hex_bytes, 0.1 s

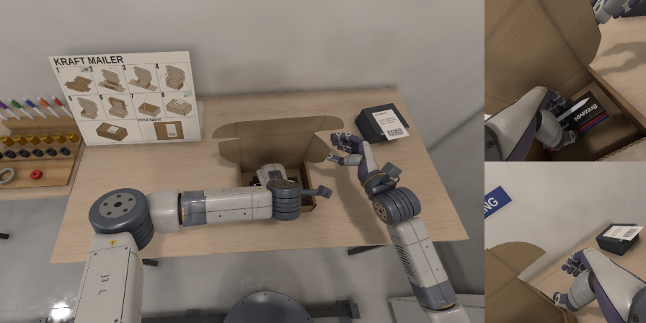R 243 574 352, -77 36 54, 57 -2 82, 47, tips 15 15 124, 21 77 126, 4 77 125, -12 78 122, -28 80 110. L 90 681 272, 0 100 2, 8 2 -100, 45, tips 15 -17 124, 20 -77 125, 4 -77 125, -13 -77 122, -27 -72 110. Base. Camera 728, -1 88 47, 100 2 0

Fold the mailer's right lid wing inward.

80A7CB80E8047F88087E5800800800800800800800800800800800800800800800800800800800800800AFD800800800800800800800800800800800800800800800800800800
